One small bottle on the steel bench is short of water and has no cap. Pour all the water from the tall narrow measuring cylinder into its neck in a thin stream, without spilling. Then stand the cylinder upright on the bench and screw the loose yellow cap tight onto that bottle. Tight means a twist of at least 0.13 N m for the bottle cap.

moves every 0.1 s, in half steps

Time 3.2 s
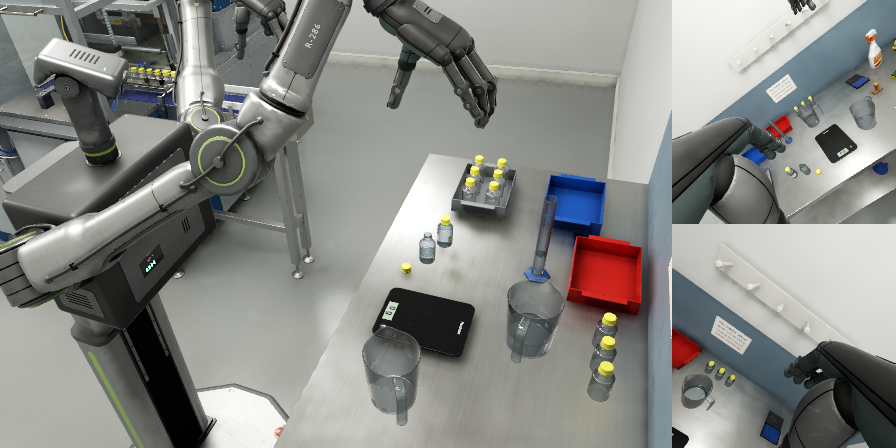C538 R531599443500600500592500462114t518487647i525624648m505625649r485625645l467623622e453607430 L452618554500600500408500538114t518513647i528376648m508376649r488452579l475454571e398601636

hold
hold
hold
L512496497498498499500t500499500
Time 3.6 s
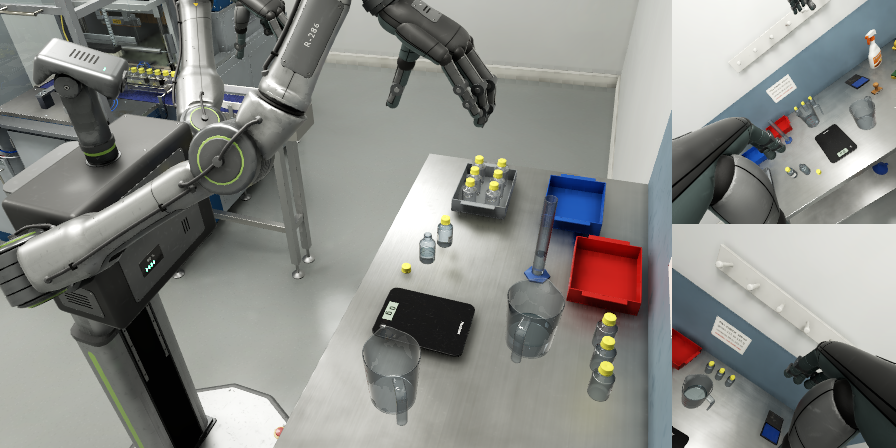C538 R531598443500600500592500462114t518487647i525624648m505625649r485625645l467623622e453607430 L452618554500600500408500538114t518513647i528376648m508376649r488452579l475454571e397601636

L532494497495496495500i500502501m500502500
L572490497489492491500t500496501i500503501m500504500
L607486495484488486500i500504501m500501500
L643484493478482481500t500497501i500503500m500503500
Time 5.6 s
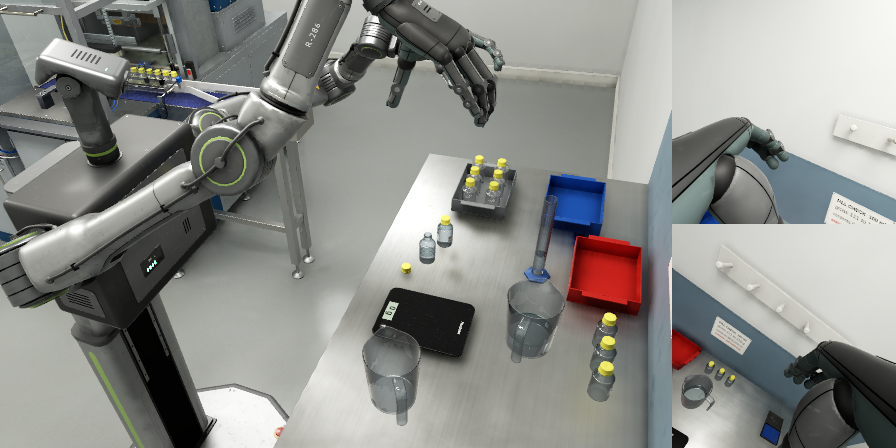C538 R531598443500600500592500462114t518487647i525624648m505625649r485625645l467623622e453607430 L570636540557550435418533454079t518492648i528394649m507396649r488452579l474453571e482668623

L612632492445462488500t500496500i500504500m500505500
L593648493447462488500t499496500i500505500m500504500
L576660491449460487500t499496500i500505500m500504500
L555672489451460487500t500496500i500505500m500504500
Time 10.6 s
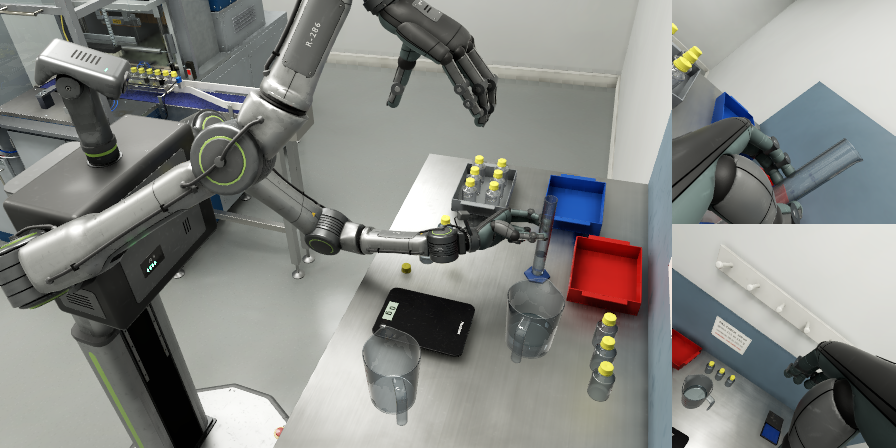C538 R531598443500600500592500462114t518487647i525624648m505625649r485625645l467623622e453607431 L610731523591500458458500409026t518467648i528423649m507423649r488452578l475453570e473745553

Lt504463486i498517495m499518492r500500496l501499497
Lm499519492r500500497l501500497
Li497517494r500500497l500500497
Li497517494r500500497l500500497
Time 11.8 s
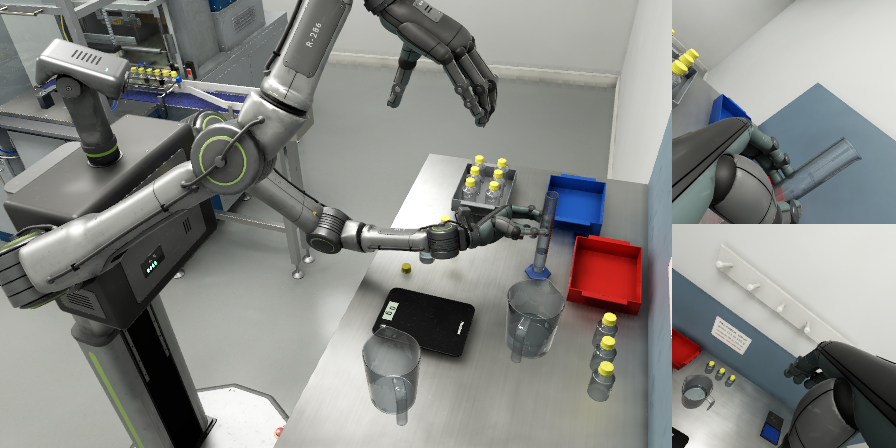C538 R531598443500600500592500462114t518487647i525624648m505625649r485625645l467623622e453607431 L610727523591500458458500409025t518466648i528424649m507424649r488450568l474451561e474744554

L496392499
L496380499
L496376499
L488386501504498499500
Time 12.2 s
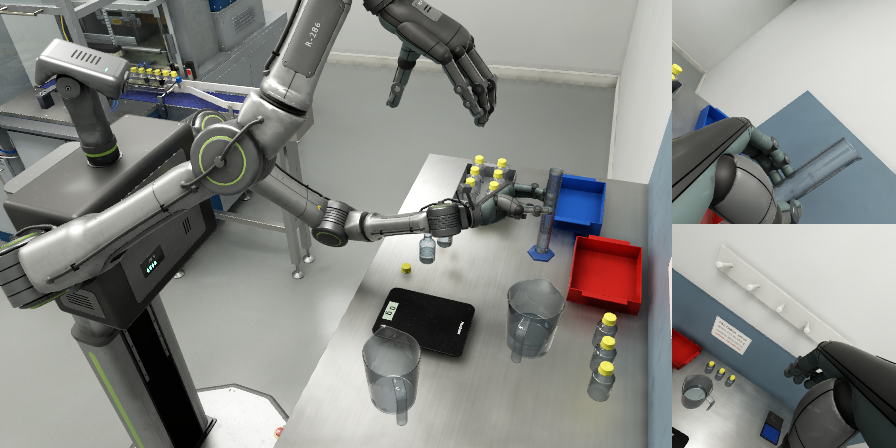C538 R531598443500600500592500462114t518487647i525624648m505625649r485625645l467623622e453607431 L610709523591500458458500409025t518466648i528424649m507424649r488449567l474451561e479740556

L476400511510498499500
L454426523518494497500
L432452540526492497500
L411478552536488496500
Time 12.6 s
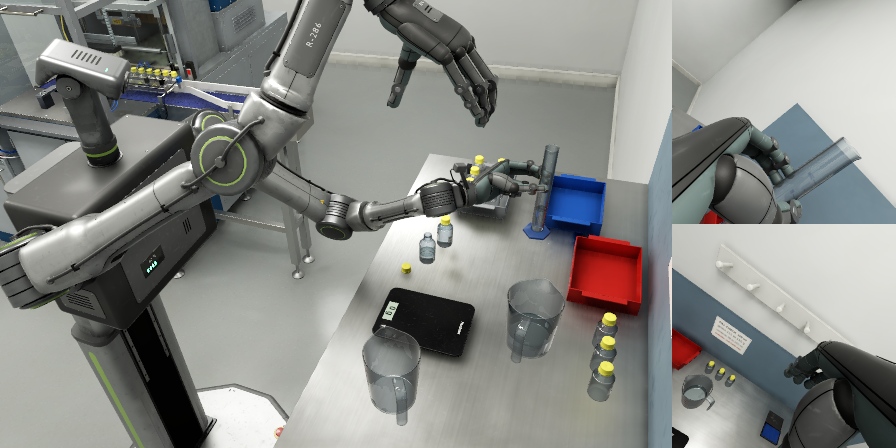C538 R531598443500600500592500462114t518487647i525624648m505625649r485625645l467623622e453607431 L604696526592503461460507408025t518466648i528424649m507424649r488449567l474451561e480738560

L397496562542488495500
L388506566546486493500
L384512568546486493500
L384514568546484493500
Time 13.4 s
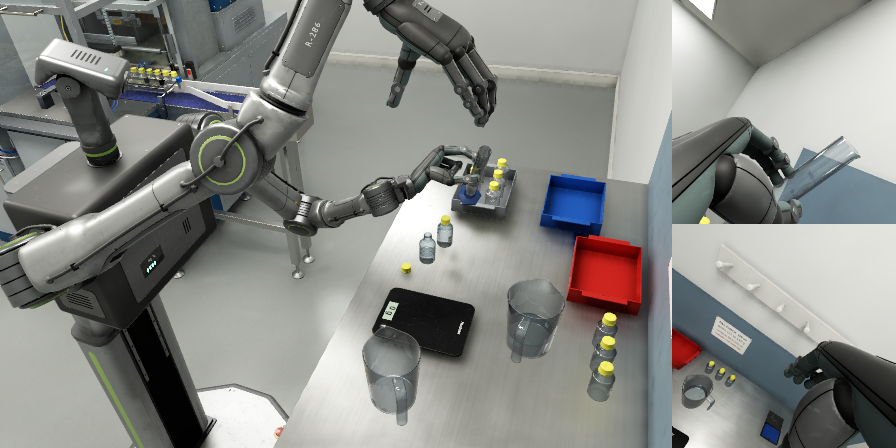C538 R531598443500600500592500462114t518487647i525624648m505625649r485625645l467623622e453607430 L569699549597514481476554419024t519466648i528423649m507424649r488449567l474451561e453752583

L382514570548486493500
L384516568548484495500
L387516565548484495500
L396522560545486496500
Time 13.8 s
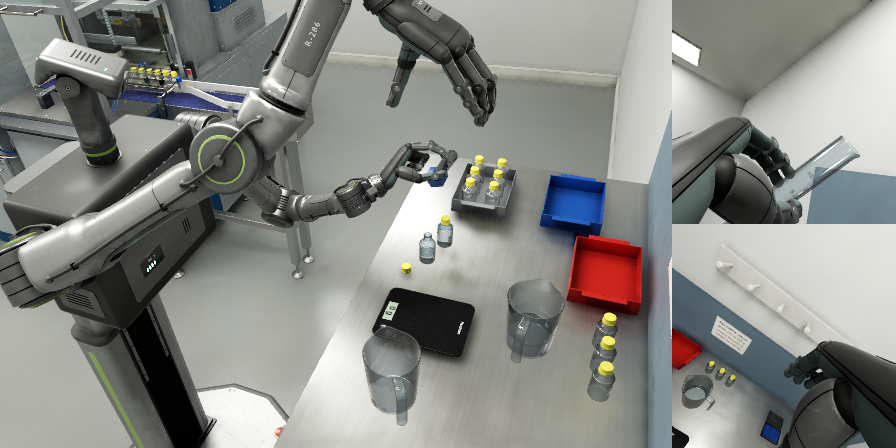C538 R531598443500600500592500462114t518487647i525624648m505625649r485625645l467623622e453607430 L550702561599515493484574435024t519466648i527423649m507424649r488449567l474451561e434753597

L413530551540488495500
L434544539534492497500
L459558524529496498500t501463485
L477570513525498499500
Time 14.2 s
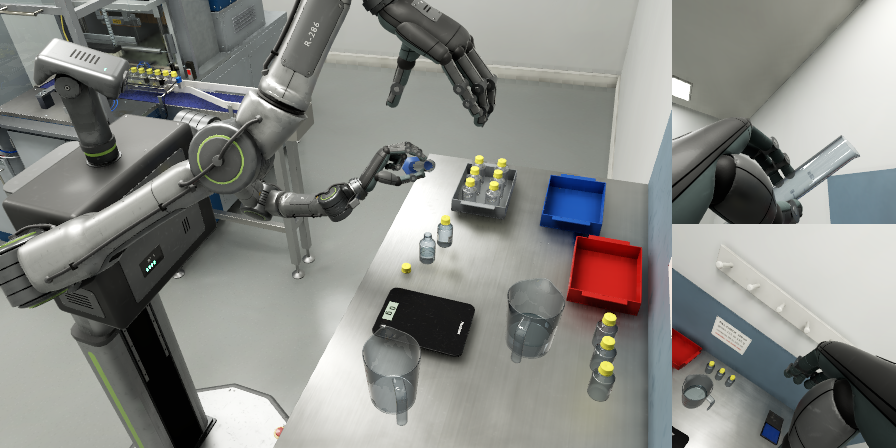C538 R531598443500600500592500462114t518487647i525624648m505625649r485625645l467623622e453607430 L539709569599514501488586451024t519466648i527423649m507424649r488449567l474451561e418753605

L489578505521500500500
L495582504521500500500
L496582501519500501500
L497582503519500503500
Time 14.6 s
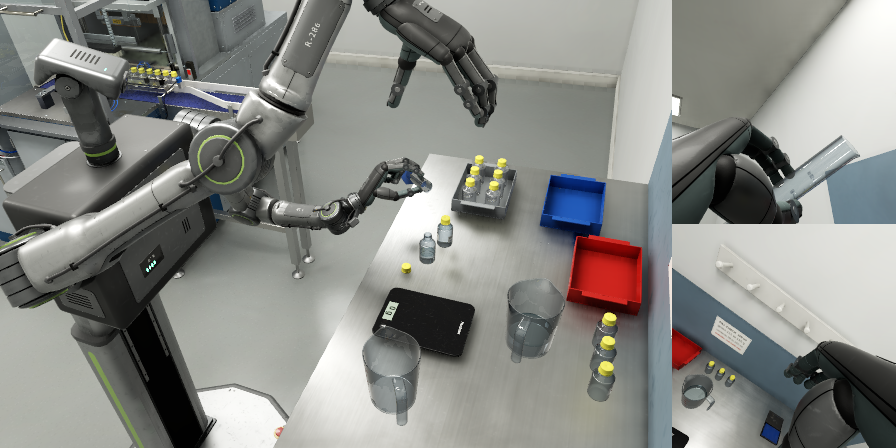C538 R531598443500600500592500462114t518487647i525624648m505625649r485625645l467623622e453607430 L538722570599514503488591461024t518466648i527423649m507424649r488449567l474451561e410755602

L496582501518500503500
L496578501518500503500
L496572501515500502500
L496558501513502503500
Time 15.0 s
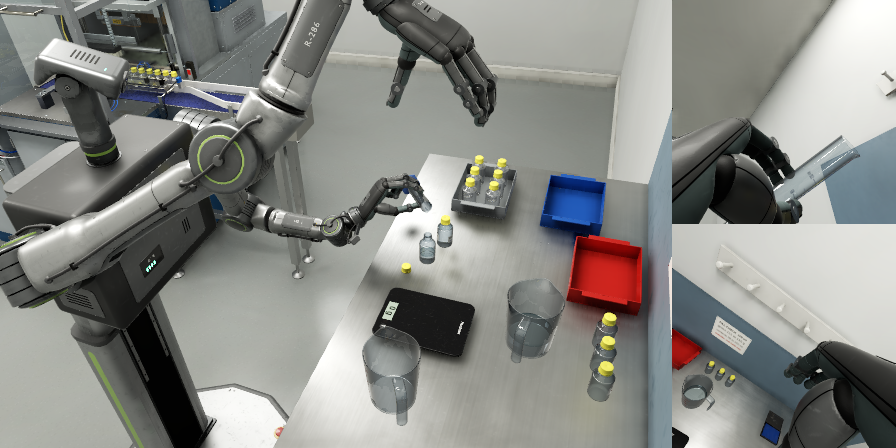C538 R531598443500600500592500462114t518487647i525624648m505625649r485625645l467623622e453607430 L537735571599515505487595470024t518466648i527423649m507424649r488449567l474451561e405758599

L496542499511502501500
L496524499
L498512499504500501500
L498502499
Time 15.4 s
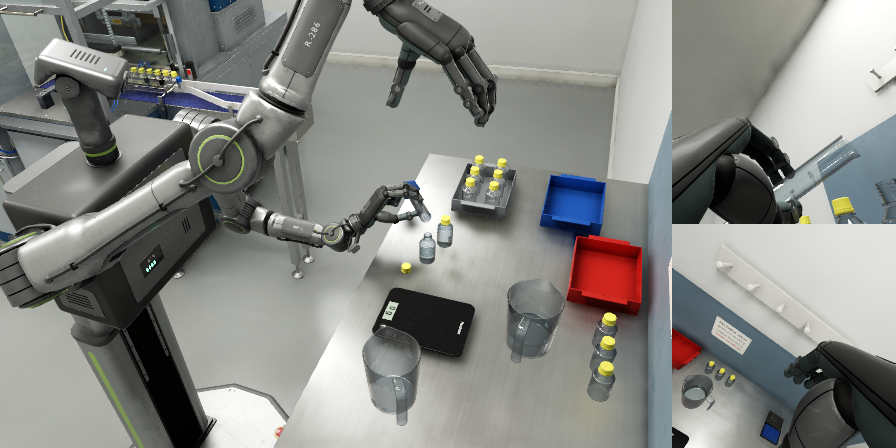C538 R531598443500600500592500462114t518487647i525624648m505625649r485625645l467623622e453607430 L537741571599515505487596474024t518466648i527423649m507424649r488449567l474451561e404758598

hold
hold
hold
L498496499502500501500
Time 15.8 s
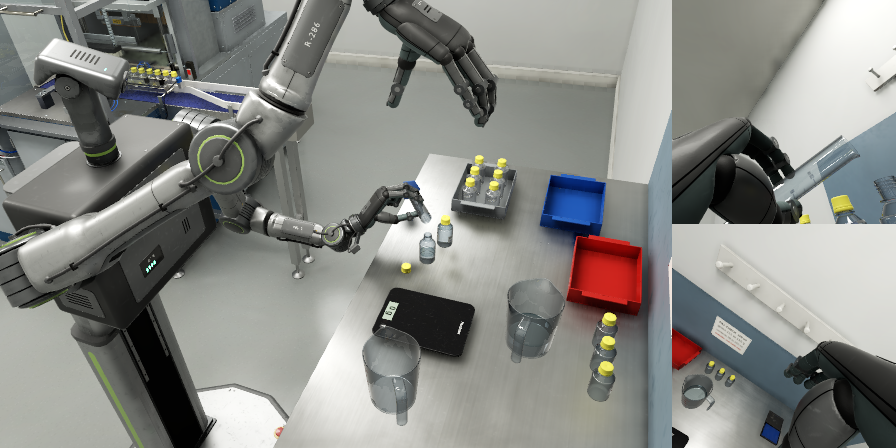C538 R531598443500600500592500462114t518487647i525624648m505625649r485625645l467623622e453607430 L537742571599516505486596474024t518466648i527423649m507424649r488449567l474451561e404758598

L498498499504500501500t500463486i499516495
L498498499506500500500
L498498499506500500500
L499500496507500502500
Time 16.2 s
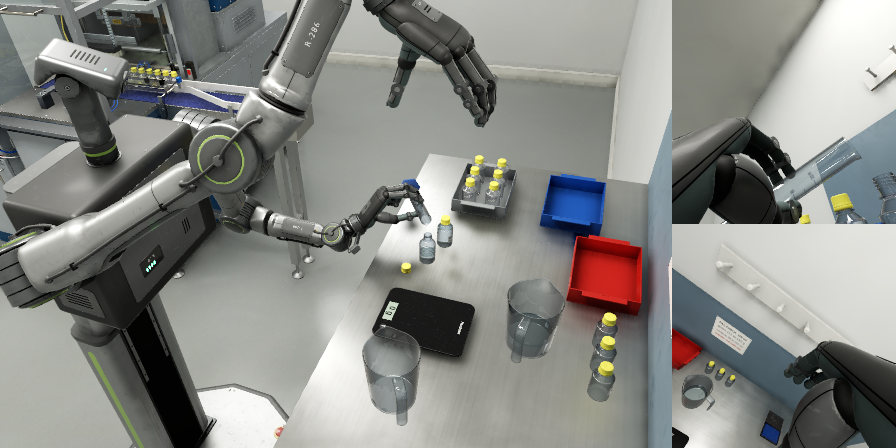C538 R531598443500600500592500462114t518487647i525624648m505625649r485625645l467623622e453607430 L538742571599516506486596477025t518466648i529424649m507424649r488449567l474451561e404758598

L499500496507500502500
L499500496507500502500
L498498499507500502500
L498498499507500502500
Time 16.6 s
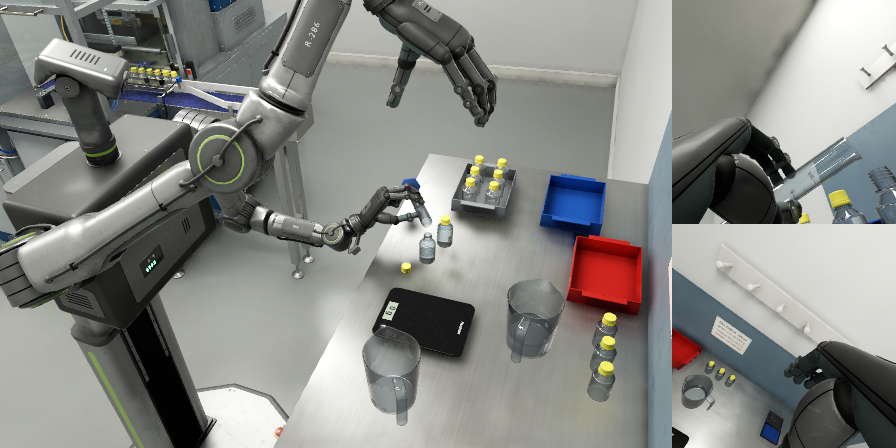C538 R531598443500600500592500462114t518487647i525624648m505625649r485625645l467623622e453607430 L538742570598517506484597480025t518466648i529424649m507424649r488449567l474451561e404758598

L498498499507502502500
L497500497509502502500
L497500497509500502500
L499500496509500502500
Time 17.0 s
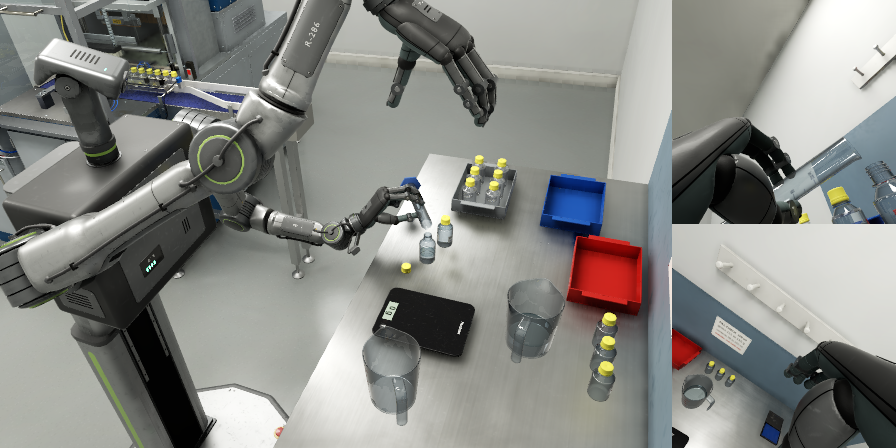C538 R531598443500600500592500462114t518487647i525624648m505625649r485625645l467623622e453607430 L538743570598518506483597484025t518466648i529424649m507424649r488449567l474451561e403757599

L499500496507500502500
hold
L498498499504500501500
L498498499504500501500
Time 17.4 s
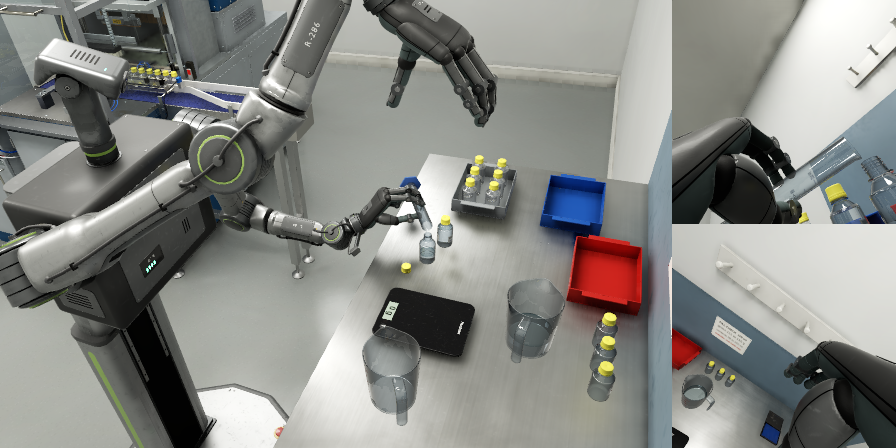C538 R531598443500600500592500462114t518487647i525624648m505625649r485625645l467623622e453607430 L538743570598519507482597487025t518466648i529424649m507424649r488449567l474451561e404757600

hold
hold
hold
hold
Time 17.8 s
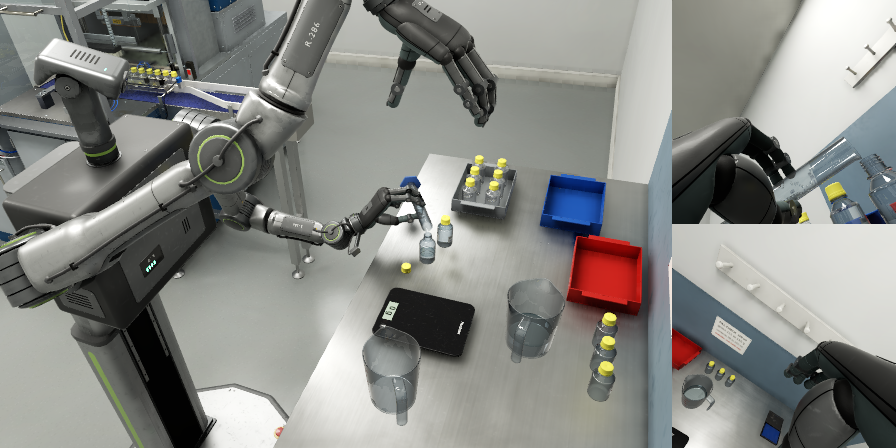C538 R531598443500600500592500462114t518487647i525624648m505625649r485625645l467623622e453607430 L538744570598519507482598488025t518466648i529424649m507424649r488449567l474451561e404757600

hold
hold
hold
hold
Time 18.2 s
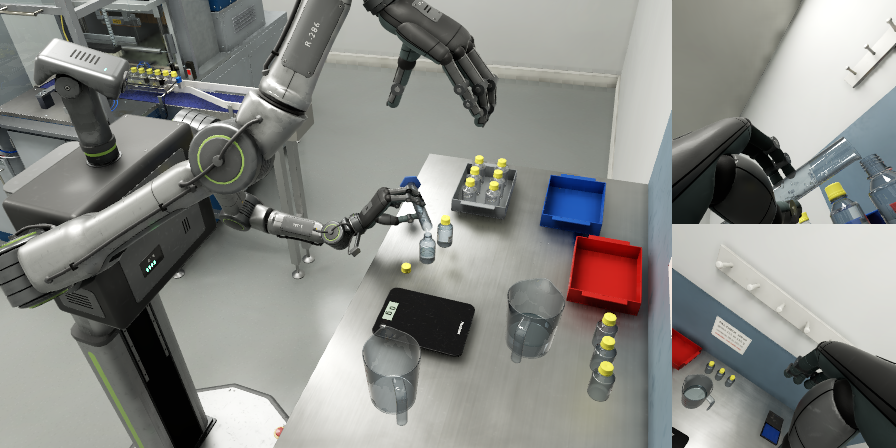C538 R531598443500600500592500462114t518487647i525624648m505625649r485625645l467623622e453607430 L538744570598519507482598488025t518466648i529424649m507424649r488449567l474451561e404757600

hold
hold
hold
Lt504461484i497518494m500519492
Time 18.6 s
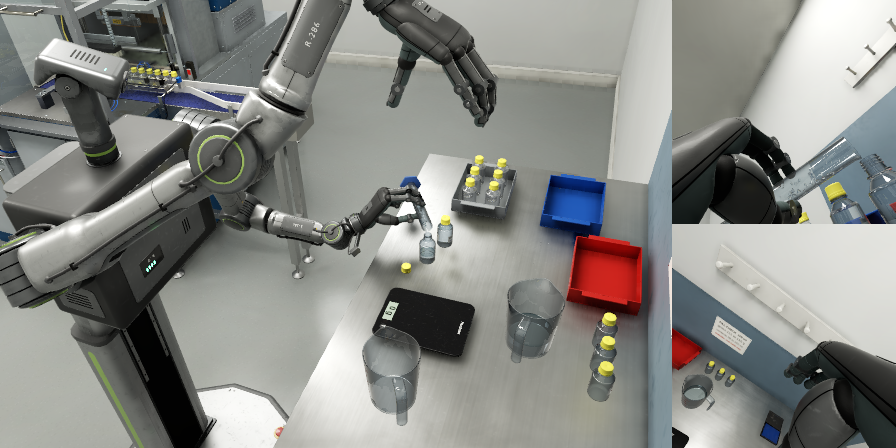C538 R531598443500600500592500462114t518487647i525624648m505625649r485625645l467623622e453607430 L538744570598519507482598488025t518466648i529424649m507424649r488449567l474451561e404757600

hold
hold
hold
hold
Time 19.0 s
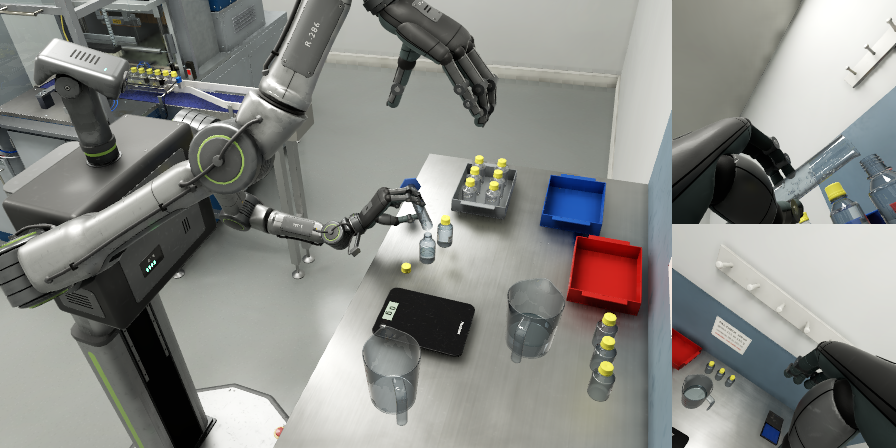C538 R531598443500600500592500462114t518487647i525624648m505625649r485625645l467623622e453607430 L538744570598519507482598488024t520467648i528424649m508425649r488449567l474451561e404757600

hold
hold
hold
hold
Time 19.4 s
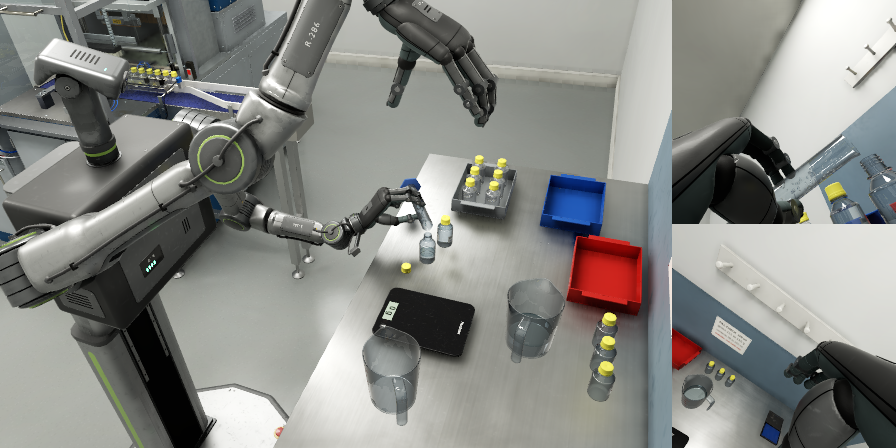C538 R531598443500600500592500462114t518487647i525624648m505625649r485625645l467623622e453607430 L538743570598519507482598488024t520467648i528424649m508425649r488449567l474451561e404757600

hold
hold
hold
hold
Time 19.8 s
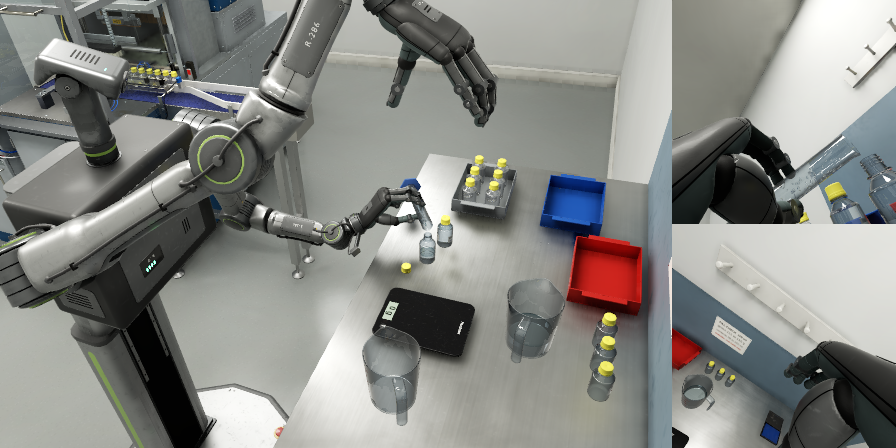C538 R531598443500600500592500462114t518487647i525624648m505625649r485625645l467623622e453607430 L538743570598519507482598488024t520467648i528424649m508425649r488449567l474451561e404757600

hold
hold
hold
hold
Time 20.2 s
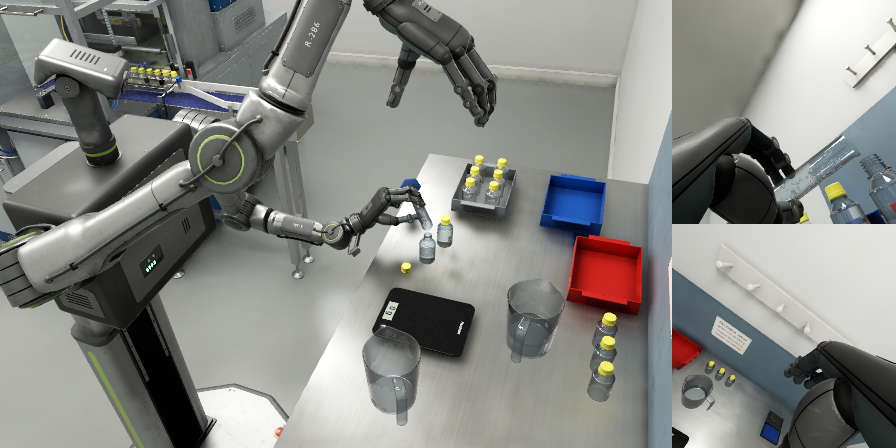C538 R531598443500600500592500462114t518487647i525624648m505625649r485625645l467623622e453607430 L538743570598519507482598488024t520467648i528424649m508425649r488449567l474451561e404757600

hold
hold
hold
hold
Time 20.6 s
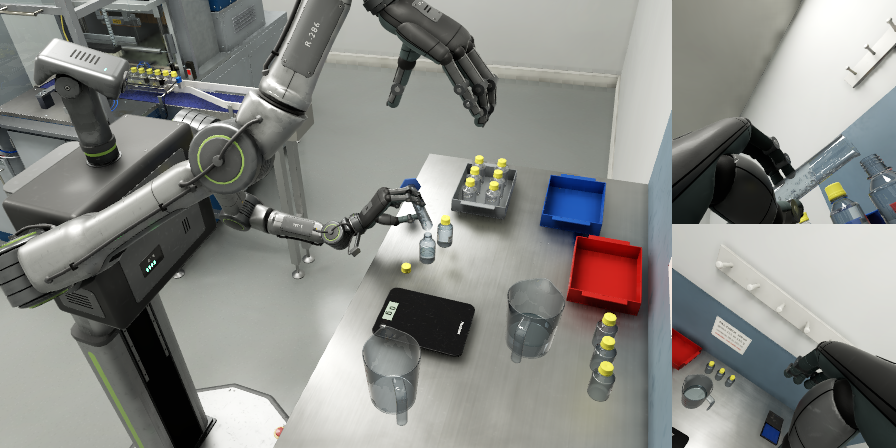C538 R531598443500600500592500462114t518487647i525624648m505625649r485625645l467623622e453607430 L538744570598519507482598488024t520467648i528424649m508425649r488449567l474451561e404757600

L498496499502500499500
hold
hold
L498494499502500501500
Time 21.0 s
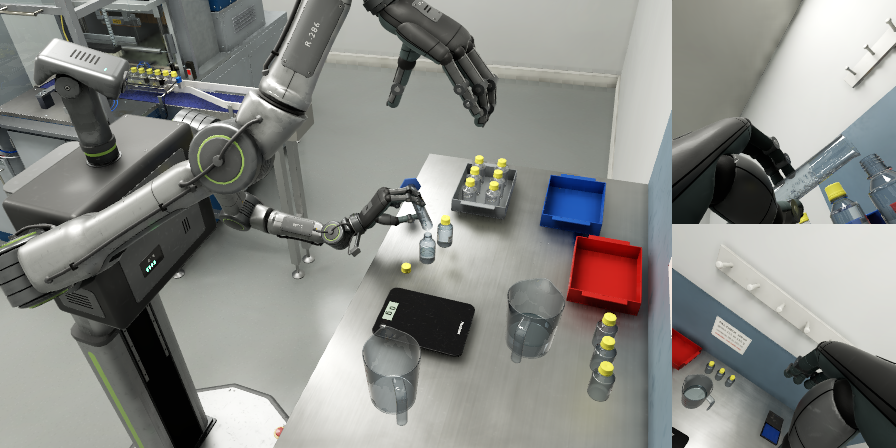C538 R531598443500600500592500462114t518487647i525624648m505625649r485625645l467623622e453607430 L538743570598519507482598488024t520467648i528424649m508425649r488449567l474451561e404757600

L496494499504500501500
hold
hold
L498496499502500501500
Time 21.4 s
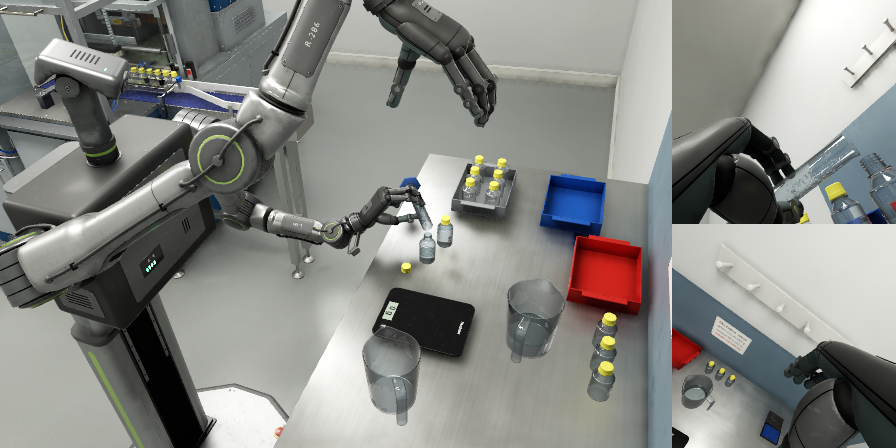C538 R531598443500600500592500462114t518487647i525624648m505625649r485625645l467623622e453607430 L538743570598520508481598490024t520467648i528424649m508425649r488449567l474451561e403757600

L498496499502500501500
L498496499504500501500
hold
L497496497
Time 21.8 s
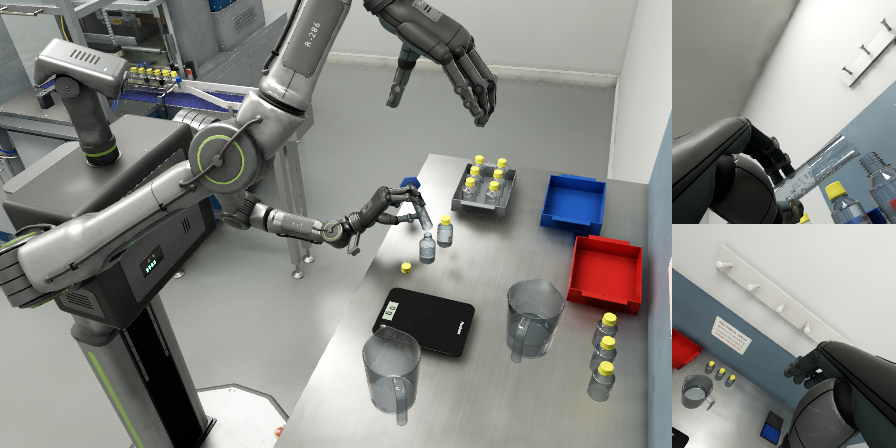C538 R531598443500600500592500462114t518487647i525624648m505625649r485625645l467623622e453607430 L538743570598520508480598491024t520467648i528424649m508425649r488449567l474451561e403757601

L497496497502500501500
hold
L498494499504500501500
hold
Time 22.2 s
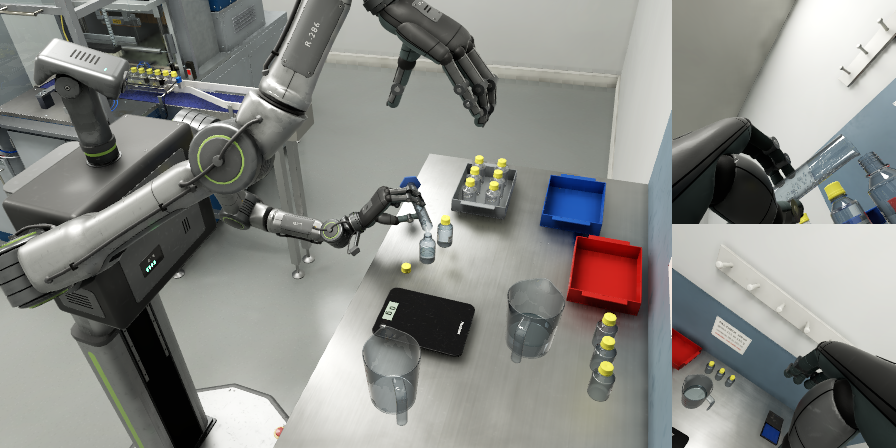C538 R531598443500600500592500462114t518487647i525624648m505625649r485625645l467623622e453607430 L538743570597521508480598492024t520467648i528424649m508425649r488449567l474451561e403757601

hold
L496496499502500501500
hold
L498496499502500501500
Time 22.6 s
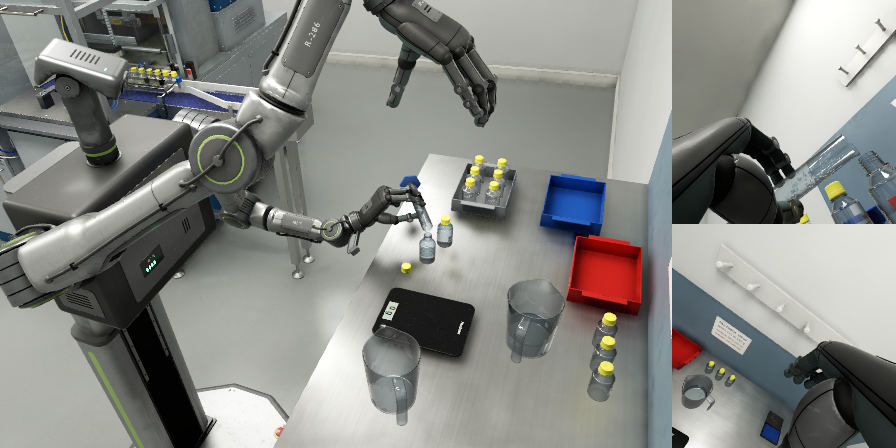C538 R531598443500600500592500462114t518487647i525624648m505625649r485625645l467623622e453607430 L538743570597521508479598494024t520467648i528424649m508425649r488449567l474451561e403756601

L498496499
L498496499504500499500
hold
L498496499504500501500
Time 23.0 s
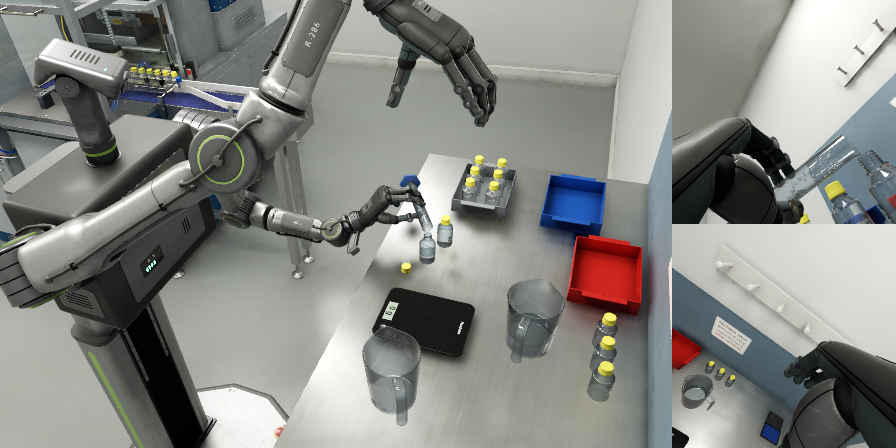C538 R531598443500600500592500462114t518487647i525624648m505625649r485625645l467623622e453607430 L538743570597521509479598495024t520467648i528424649m508425649r488449567l474451561e403756602

hold
hold
hold
hold
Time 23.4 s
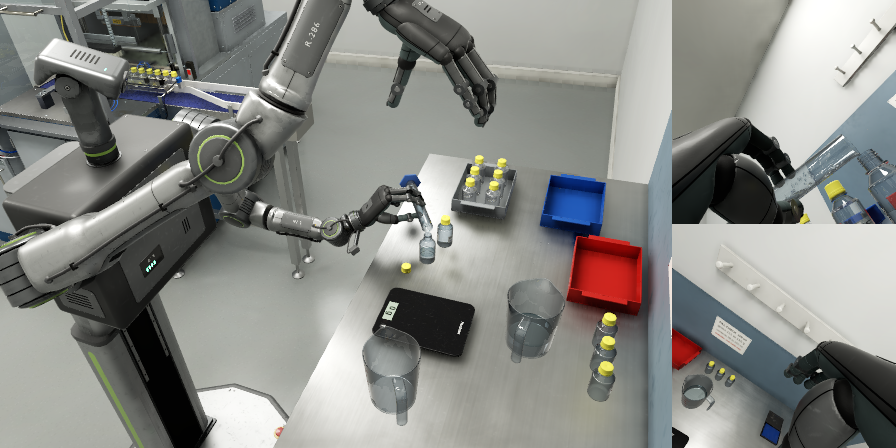C538 R531598443500600500592500462114t518487647i525624648m505625649r485625645l467623622e453607430 L538743570597522509478598496024t520467648i528424649m508425649r488449567l474451561e403756602

L495496497502500499500
hold
hold
L498496499
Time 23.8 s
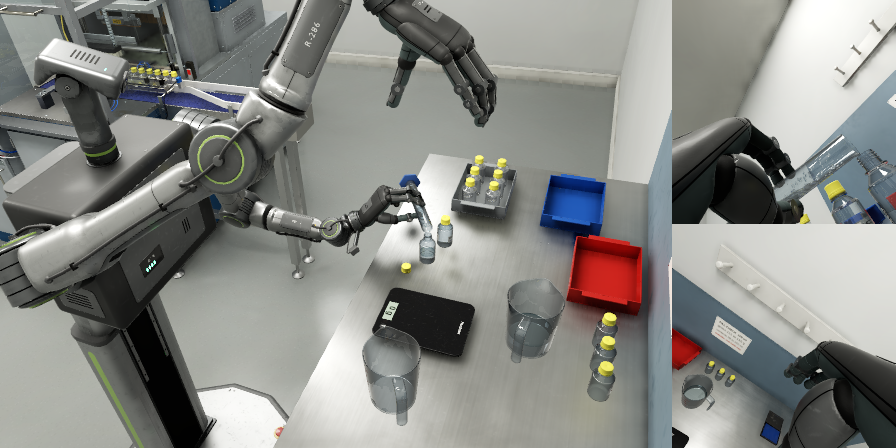C538 R531598443500600500592500462114t518487647i525624648m505625649r485625645l467623622e453607430 L538743569597522509479598496024t520467648i528424649m508425649r488449567l474451561e403756602

L498496499502500499500
hold
L498494499
hold
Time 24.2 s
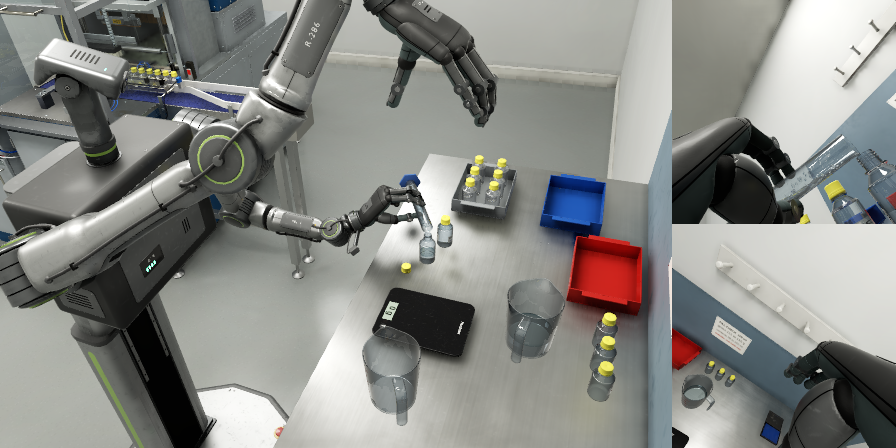C538 R531598443500600500592500462114t518487647i525624648m505625649r485625645l467623622e453607430 L538743569597522509479598497024t520467648i528424649m508425649r488449567l474451561e403756602

hold
L498496499502500499500
hold
hold
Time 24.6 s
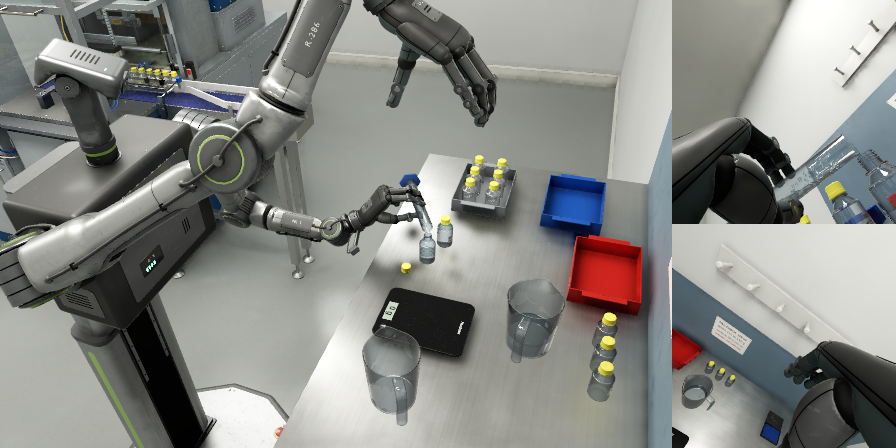C538 R531598443500600500592500462114t518487647i525624648m505625649r485625645l467623622e453607430 L538742569597521509479598497024t520467648i528424649m508425649r488449567l474451561e403756602

hold
hold
hold
L498496499502500501500
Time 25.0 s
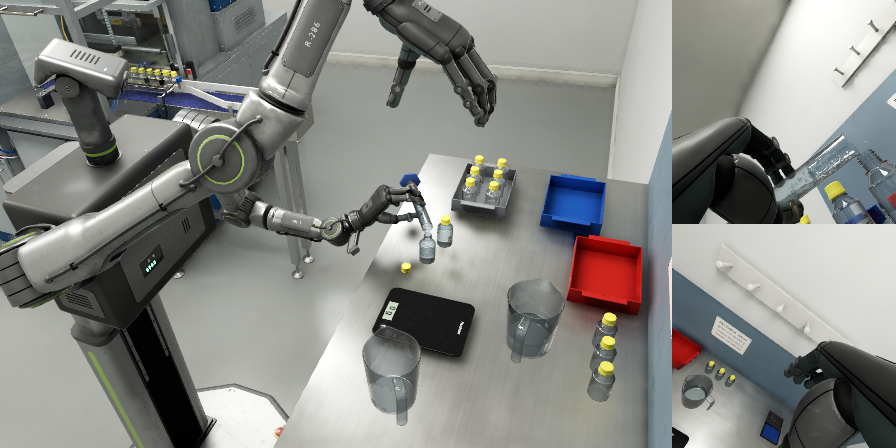C538 R531598443500600500592500462114t518487647i525624648m505625649r485625645l467623622e453607430 L538742569597521509479598497024t520467648i528424649m508425649r488449567l474451561e403756602

hold
hold
L496496499502500499500
hold
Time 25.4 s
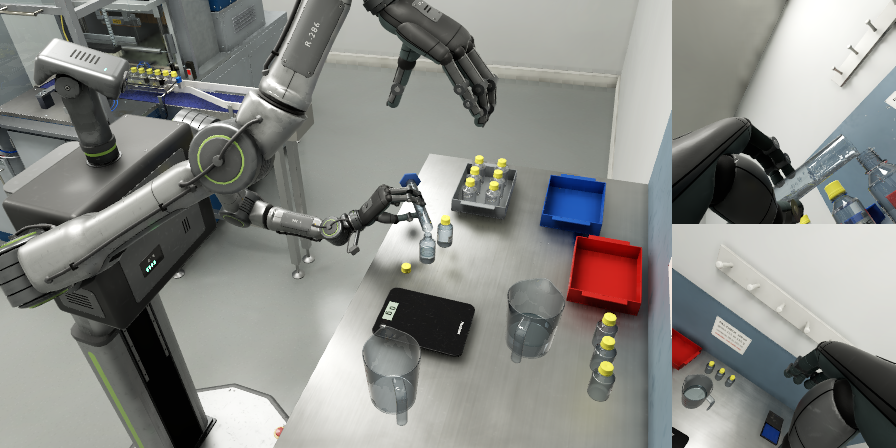C538 R531598443500600500592500462114t518487647i525624648m505625649r485625645l467623622e453607430 L538742569597522509478598498024t520467648i528424649m508425649r488449567l474451561e403756602

L496494499
hold
hold
L498496499
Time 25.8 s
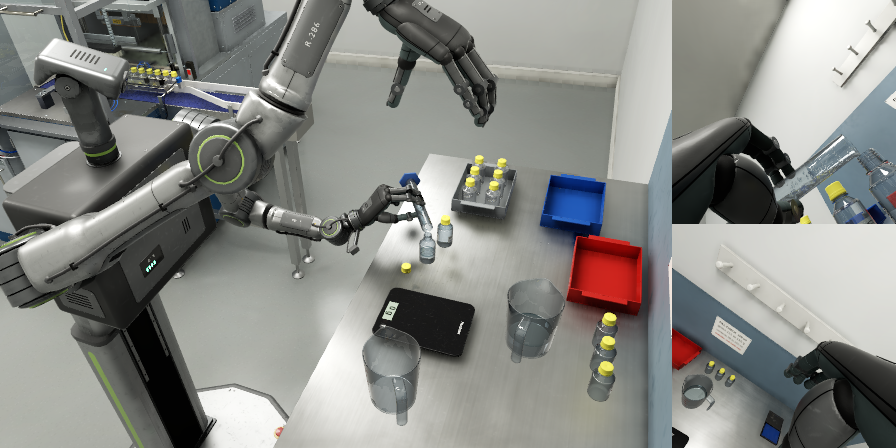C538 R531598443500600500592500462114t518487647i525624648m505625649r485625645l467623622e453607430 L538742570597522509478598498024t520467648i528424649m508425649r488449567l474451561e403756603

L498496499502500499500
hold
hold
hold
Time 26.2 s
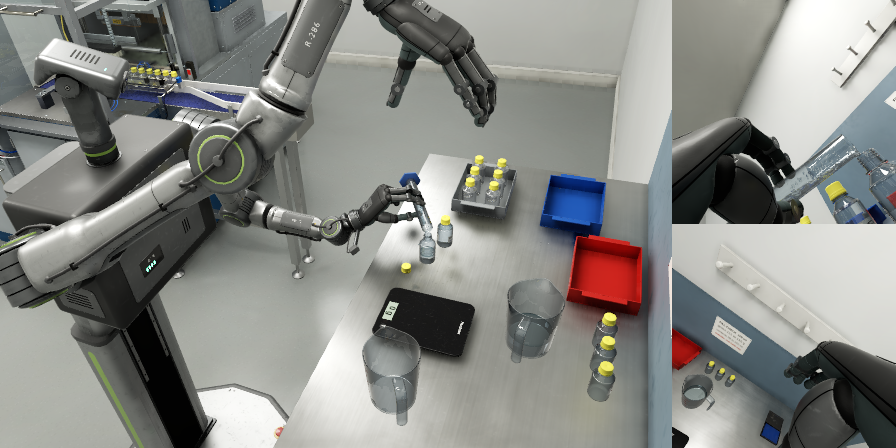C538 R531598443500600500592500462114t518487647i525624648m505625649r485625645l467623622e453607430 L538742570597522510478598499024t520467648i528424649m508425649r488449567l474451561e403756603

hold
L498496499502500499500
hold
hold
